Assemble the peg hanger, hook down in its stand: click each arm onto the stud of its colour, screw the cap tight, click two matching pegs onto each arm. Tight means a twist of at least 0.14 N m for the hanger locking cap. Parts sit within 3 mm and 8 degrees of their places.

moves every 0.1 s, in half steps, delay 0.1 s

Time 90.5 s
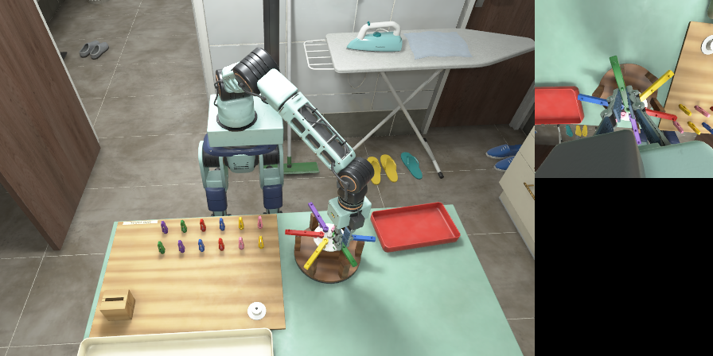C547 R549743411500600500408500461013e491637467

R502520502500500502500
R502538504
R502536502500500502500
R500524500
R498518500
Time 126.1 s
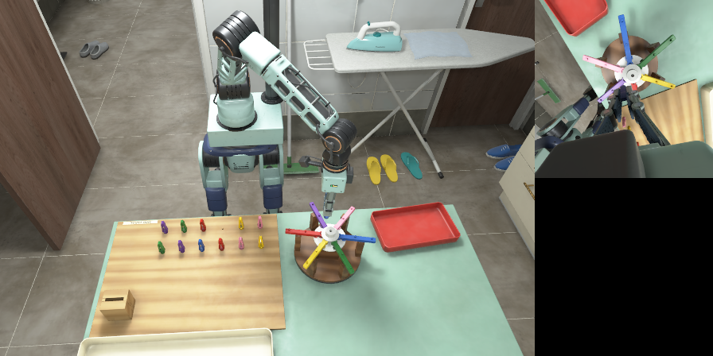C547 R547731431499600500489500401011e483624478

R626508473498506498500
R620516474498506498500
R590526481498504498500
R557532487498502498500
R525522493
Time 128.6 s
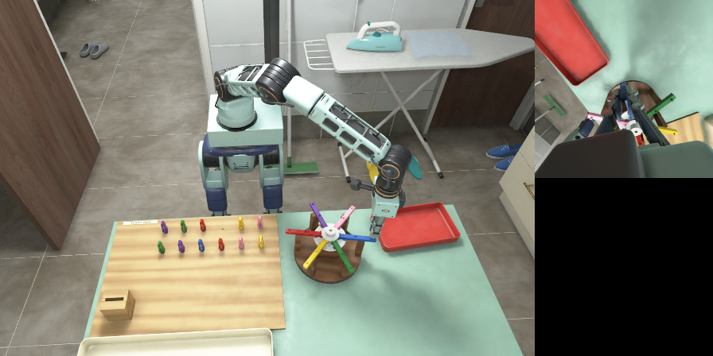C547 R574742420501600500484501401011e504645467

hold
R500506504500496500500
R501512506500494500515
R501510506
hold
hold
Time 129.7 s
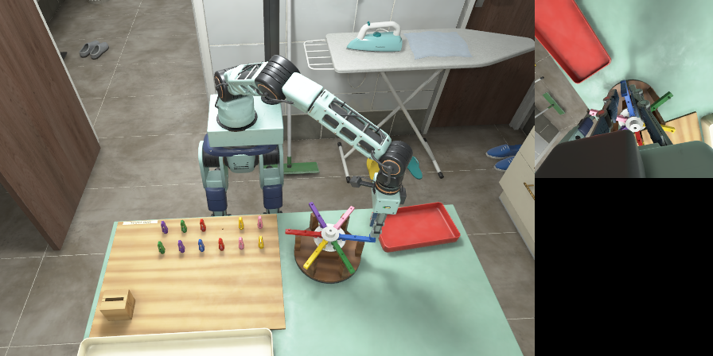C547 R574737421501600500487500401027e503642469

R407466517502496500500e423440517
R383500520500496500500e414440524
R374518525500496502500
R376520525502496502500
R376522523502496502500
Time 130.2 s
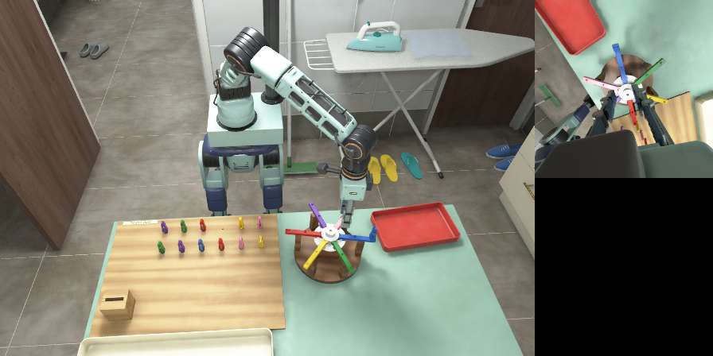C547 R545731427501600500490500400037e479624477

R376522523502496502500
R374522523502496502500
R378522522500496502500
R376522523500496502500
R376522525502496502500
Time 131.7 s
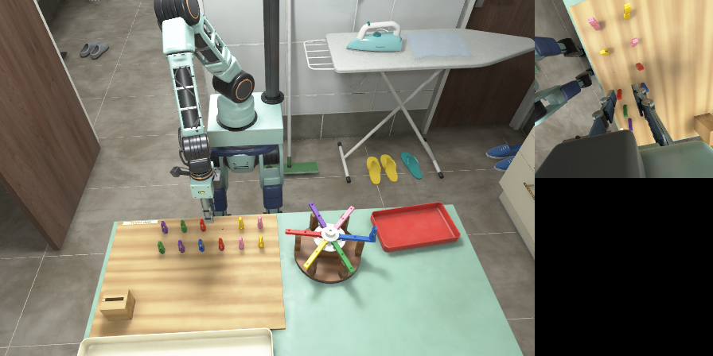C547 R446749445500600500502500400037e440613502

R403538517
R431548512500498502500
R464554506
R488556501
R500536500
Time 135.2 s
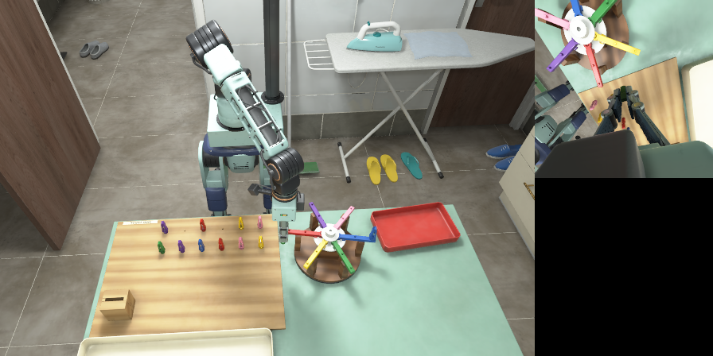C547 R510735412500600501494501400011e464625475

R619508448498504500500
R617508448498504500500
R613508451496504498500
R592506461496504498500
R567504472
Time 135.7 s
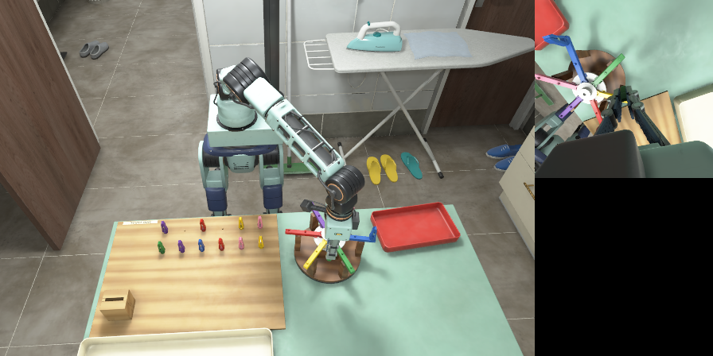C547 R545737397499600501489501401011e491647461

R534502484
hold
hold
hold
R513506505502502500500
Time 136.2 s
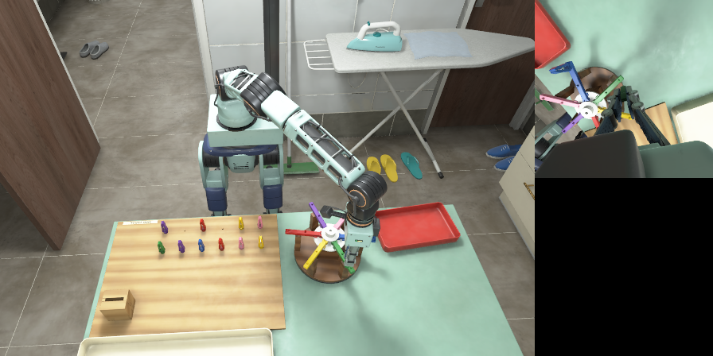C547 R551737395500600500488500401011e494650460

R525512507504504500500
R523516507502504502500
R512514503
R504514502
R500516500
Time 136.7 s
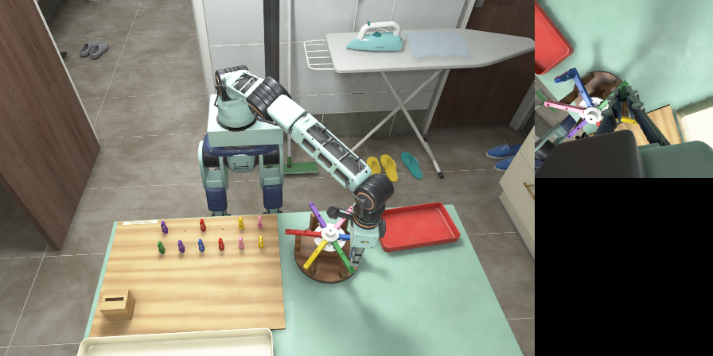C547 R555740396499600501486501401011e498654459

R500518500
R500518500
R500522500
R500528502502500500500
R500526502
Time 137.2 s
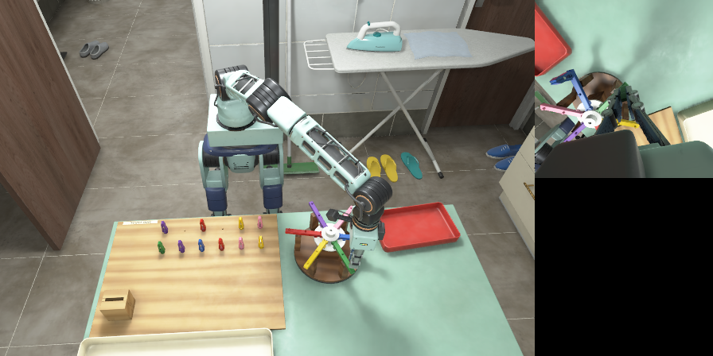C547 R555743396500600501486501401011e498654459

R500516500
R500504502
R500490502
R500490500
R500492500
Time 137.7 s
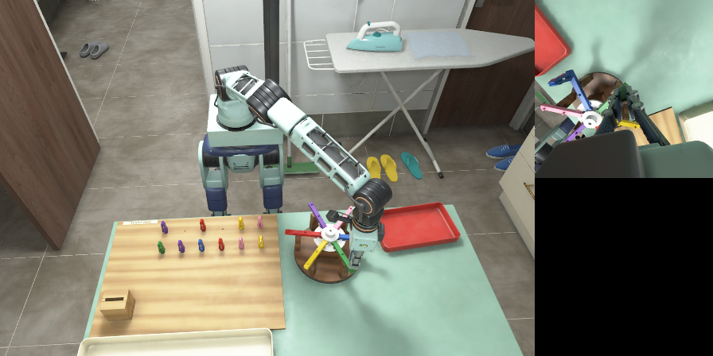C547 R555743396500600502486502401011e498654459

hold
R500498500
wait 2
R500498500
hold
R500498500
hold
R500498500
hold
R500502500
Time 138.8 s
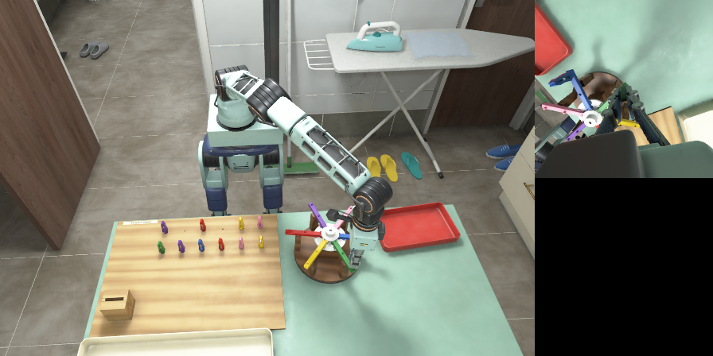C547 R555742396500600502486502401011e498654459

R502510498500498500500
R502512498500498500515
hold
hold
hold
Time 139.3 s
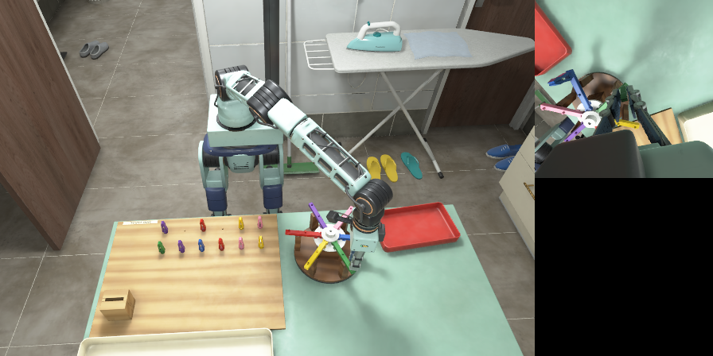C547 R556744396500600502487502401023e498655459

hold
hold
R500484500e496498498
R500458500e494490503
R486434504500500500511
R461424513500498500500
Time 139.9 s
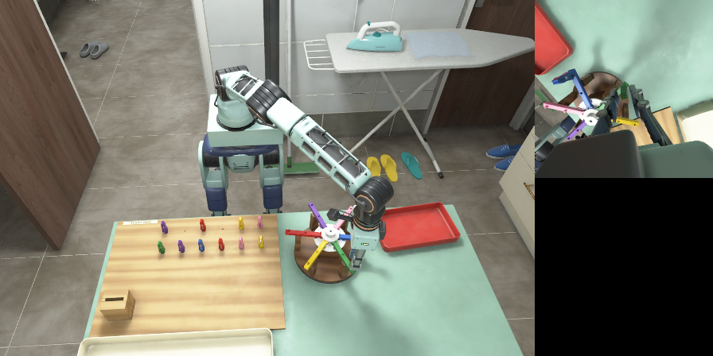C547 R556740396500600502487502401026e498654459

R430444520
R401482528500496500500
R385514534500494500500
R383526536502494500500
R385526536502494502500
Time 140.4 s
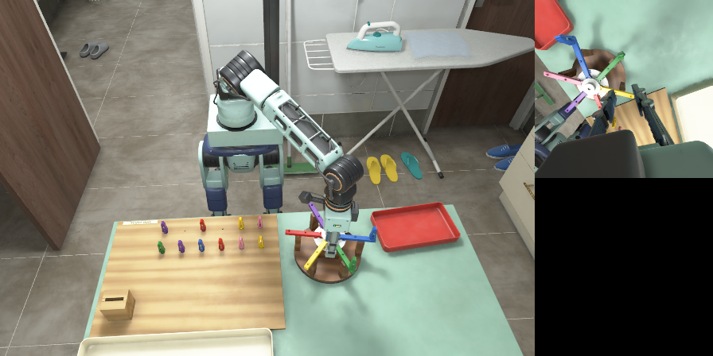C547 R532731403500600501490501400037e476633467

R385528534
R383528536500496500500e429468532
R383528536500494500500
R385528534502494502500
R385528534502496502500
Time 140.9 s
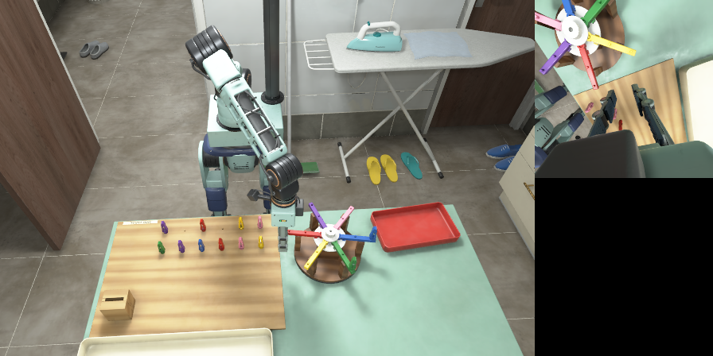C547 R500739412500600500495500400037e458624477

R383528534500496500500
R383528534500494500500
R385528534500494502500
R385528534500496502500
R385528536500496502500
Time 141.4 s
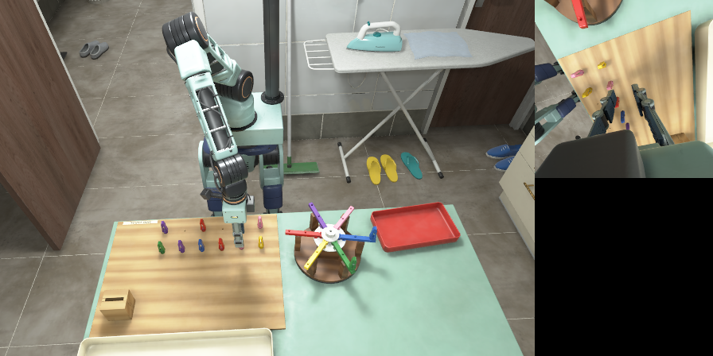C547 R471746420500600500500500400037e446621484

R385530536500494500500
R397538530
R422548523500498502500e456520499
R453554514500498502500e468526484
R481558506
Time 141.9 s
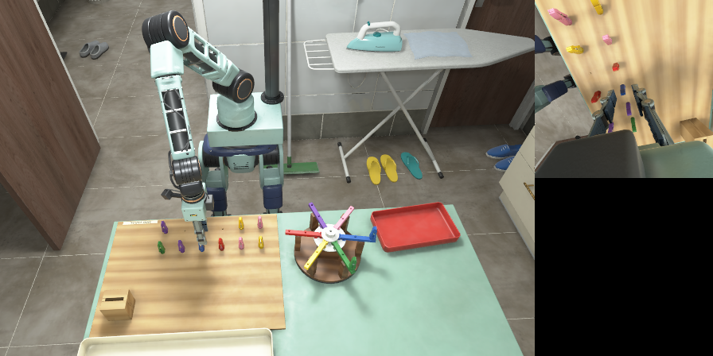C547 R443756429500600500504500400037e433623489

R496546500
hold
R502502500
hold
R500500500
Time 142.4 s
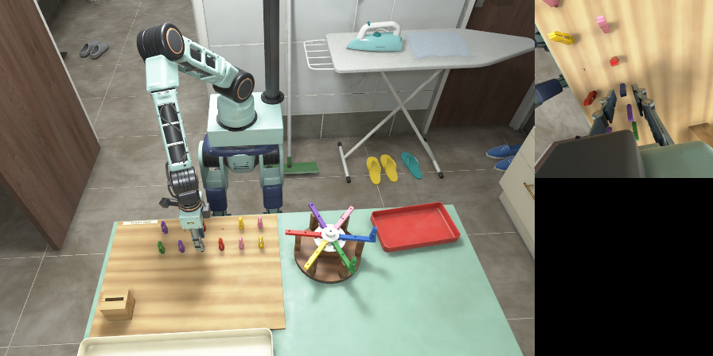C547 R441765430500600500504500400037e431627485

R498510500
R498528500502500500500
R500532500502500500463
R500516500
R500502502
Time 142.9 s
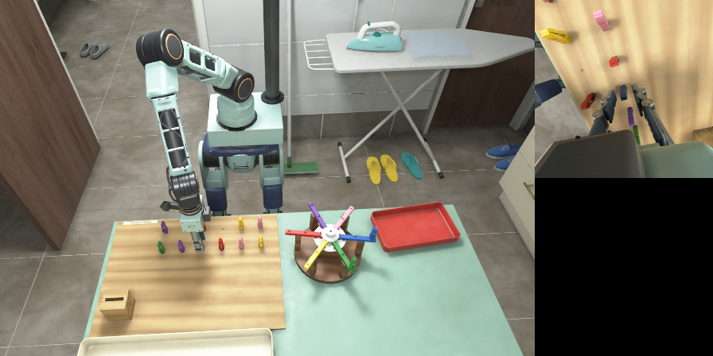C547 R441769429500600501504501400037e430630482

hold
hold
hold
hold
hold
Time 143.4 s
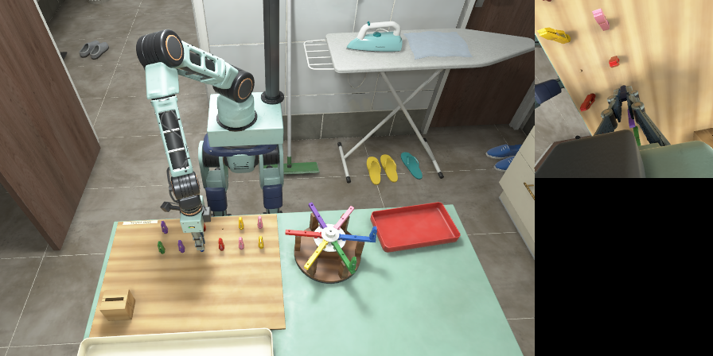C547 R441770430500600501504501400011e430630482

R500484500
R500456500
R510424499
R530400497
R562406495500502500500
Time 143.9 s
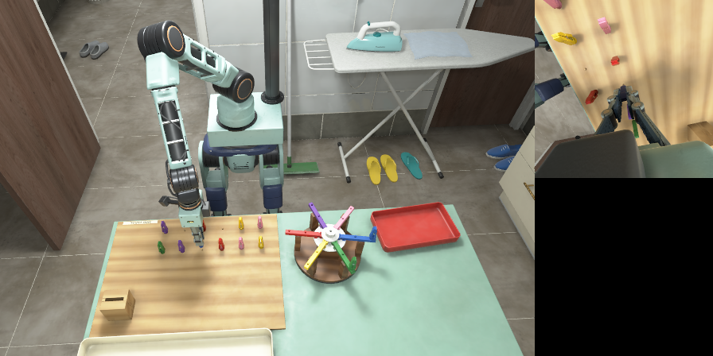C547 R442760429500600500504500400011e432625487

R594432491502504500500
R617454488502504500500
R627466485502504500500
R623470488500506498500
R623470488500506498500
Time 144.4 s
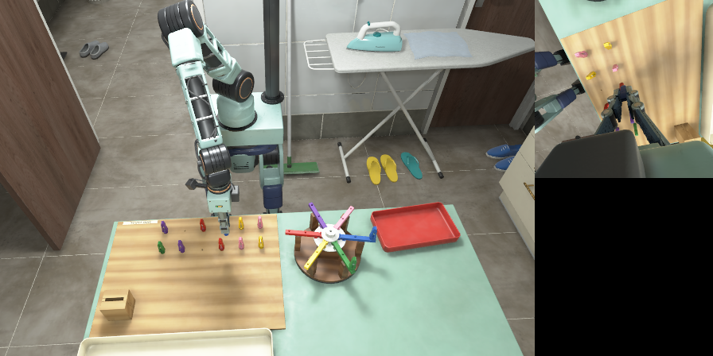C547 R470742427499600501500501400011e449616490

R623470488500504498500
R627472485500504498500e543510473
R625476485500506498500e545514469
R625480487500506500500e552518466
R625484487500504500500
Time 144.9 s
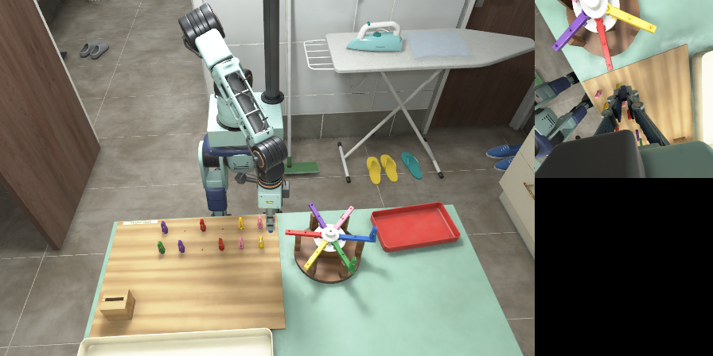C547 R501735424499600501496501400011e459618484

R627488487498504498500
R627492485498506498500
R625496487
R627502487500504498500
R625512485500506498500
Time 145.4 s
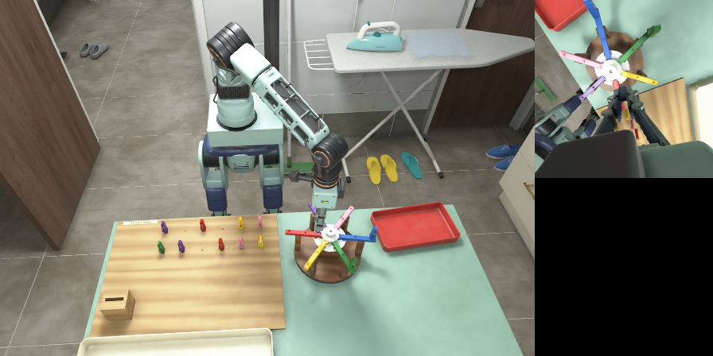C547 R539732420499600501491501400011e482629472

R609522487
R580530493498502498500
R544526497
R518512498
hold
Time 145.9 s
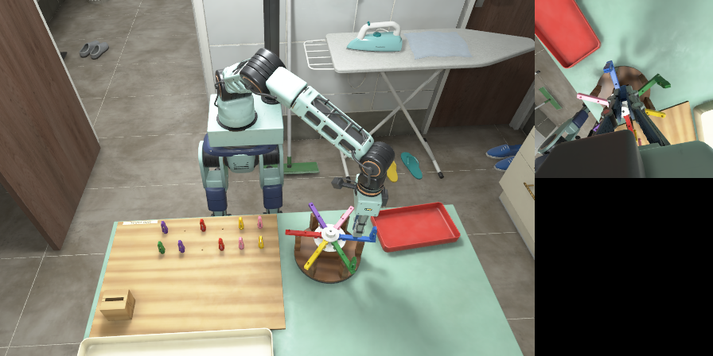C547 R561737418499600501488501401011e495639468

hold
hold
R500504514500502498500
R499508528
R499510526
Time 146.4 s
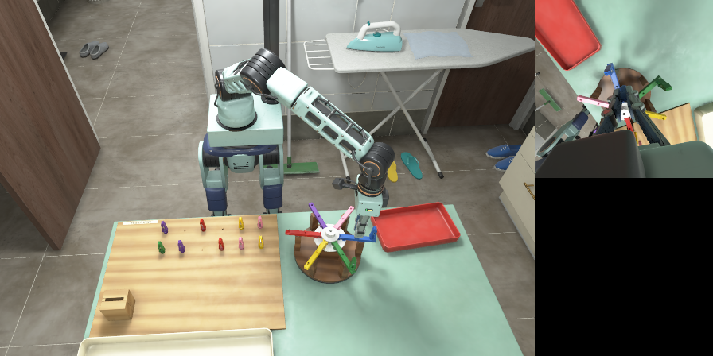C547 R561738420501600500487500401011e494637469

R502512514
R501514506502500500500
R500516502
R500516500
R500516500
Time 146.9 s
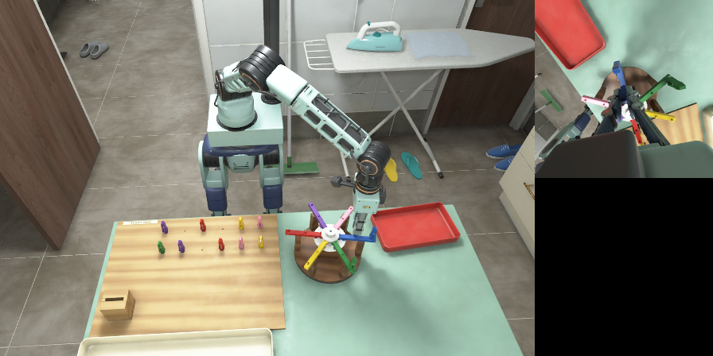C547 R561741423501600501487501401011e494637469

R500520500
R500524500
R500524498
R500516498e495508493
R500500500
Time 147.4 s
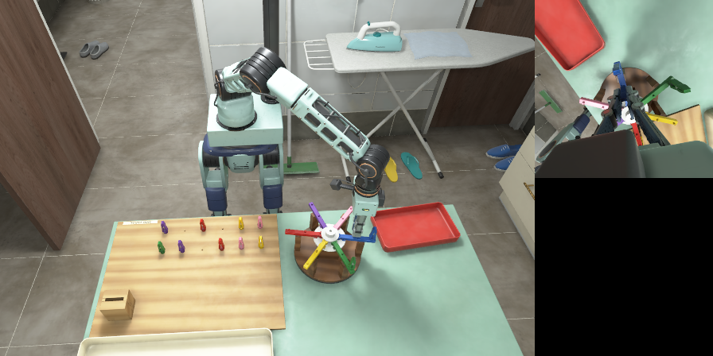C547 R562744423501600500487501401011e495638467

R500486500
R500484500
hold
hold
hold
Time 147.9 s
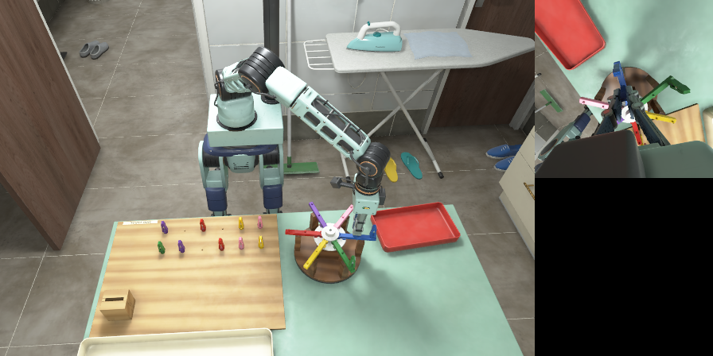C547 R562742423501600501487501401011e494637468

hold
hold
R500508502
R500514504500498500515
R500512504
hold
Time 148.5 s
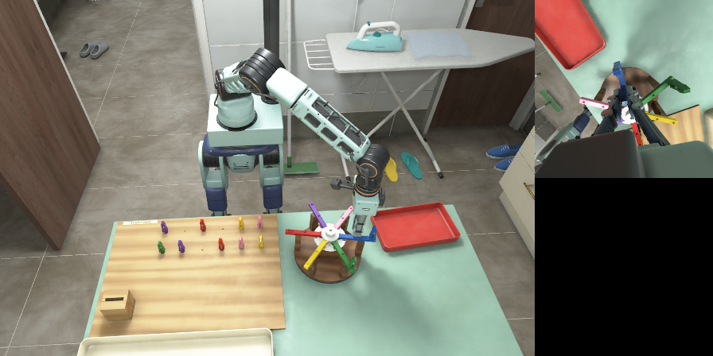C547 R562744423501600501488501401017e494638468

hold
R500496500
R500470500
R496442502500498500512
R471428511
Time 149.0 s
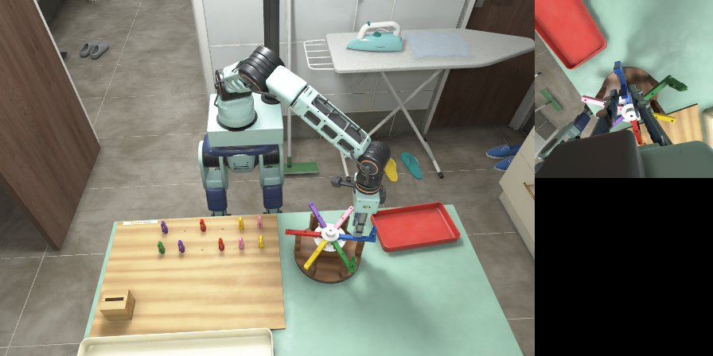C547 R562740423501600501488501401028e494637468

R442432523500496500500
R411466535500494500500
R390504543500494502500
R383526548502494502500
R385528546502492500500
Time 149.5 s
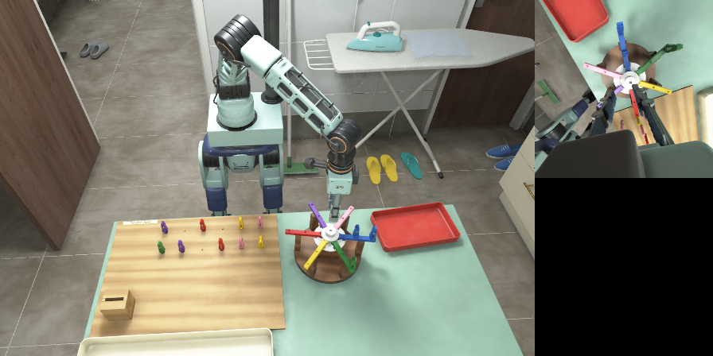C547 R541731432501600500493500400038e480622479

R383530546500492502500e439466545
R385530546500494502500
R387536545502494502500
R390542545502492502500
R392556543
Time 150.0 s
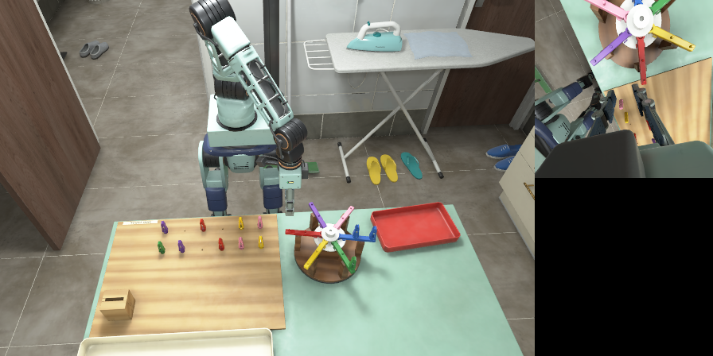C547 R506741445501600500500500400038e462612494

R404568537500494502500
R431576526
R456576517
R479570510500498502500
R494554503
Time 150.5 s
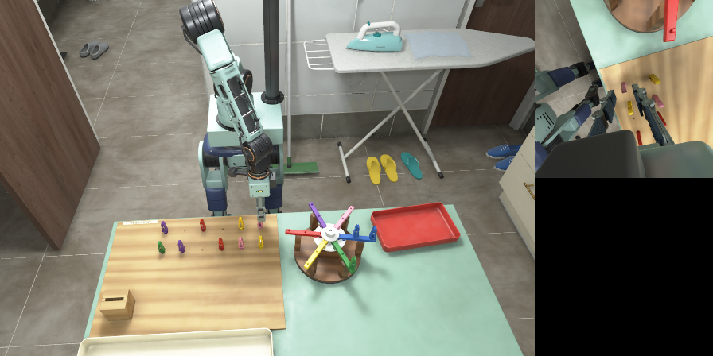C547 R489759452501600500503500400038e458614490

R500532502
hold
hold
hold
R498518496502500500500
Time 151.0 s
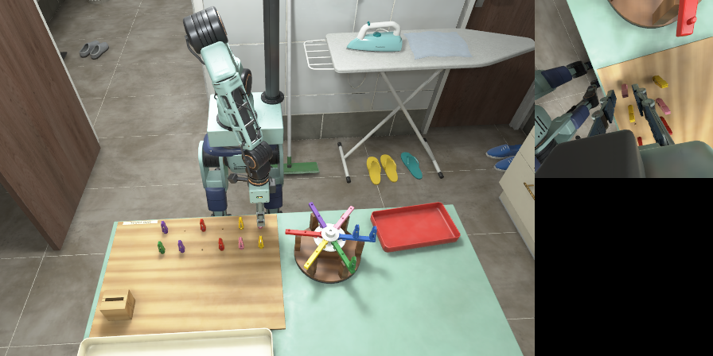C547 R489765452500600500504500400038e460618484

R495532495502500500462
R496524496
R500508500
hold
hold
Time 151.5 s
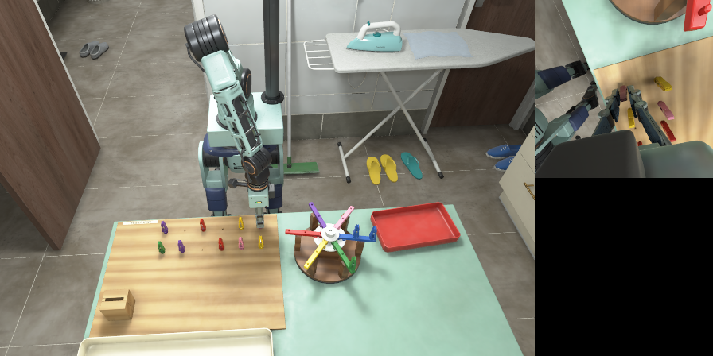C547 R489770452500600501504501400012e461621480

hold
R500494500
R500472498
R502446500
R518420502
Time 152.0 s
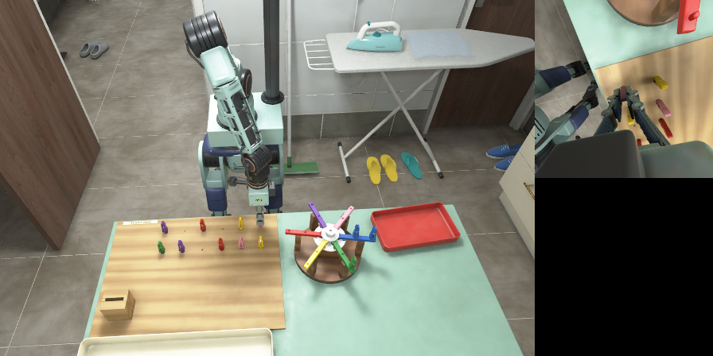C547 R489765451500600500504500400011e460619482

R540406501500502500500
R561404501502504500500
R575412501502506500500
R589428502502506500500
R601444502502506500500
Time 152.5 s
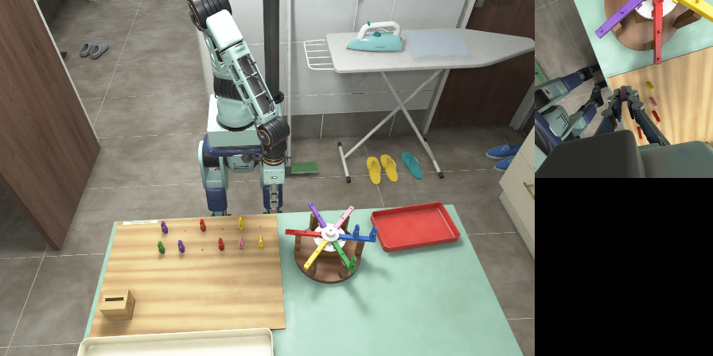C547 R505739452500600500500500400011e464609500

R611468501502508498500
R617488502500508498500
R617502502500508498500
R619506502500508498500e550532448
R617508502500508498500
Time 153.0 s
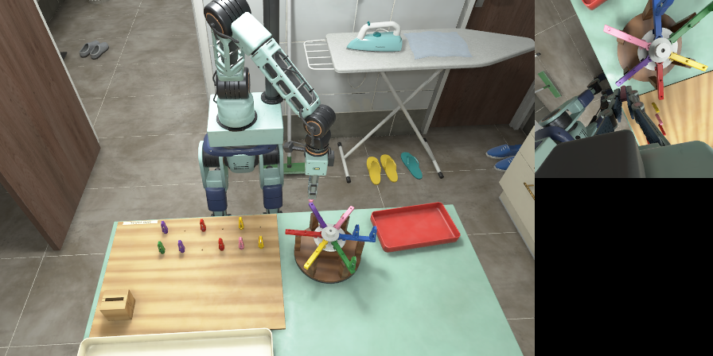C547 R533735453499600501493501400011e474612493

R613506503500508498500
R593504503498506498500
R567504502498504498500
R532502500
hold
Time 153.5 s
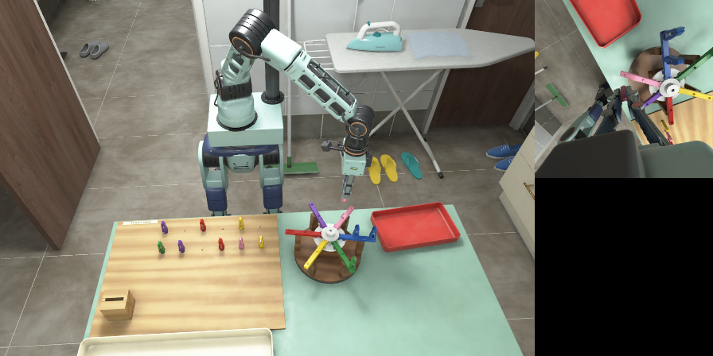C547 R558737453499600500488500401011e489621483

R500500500
hold
hold
hold
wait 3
R513508490500502500500
